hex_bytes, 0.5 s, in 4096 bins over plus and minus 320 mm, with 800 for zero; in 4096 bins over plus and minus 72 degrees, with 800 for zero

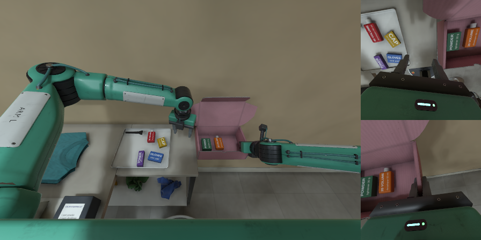R 330 595 381, 0 75 66, 100 0 0, 9. L 10 513 392, 1 100 1, 95 -1 -32, 63. Base. Head 0 47. Camera 680, 0 73 68, 100 0 0

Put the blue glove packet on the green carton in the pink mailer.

7FF803801800800800FFF6B46618E78097F3D6E5CE800800800800800
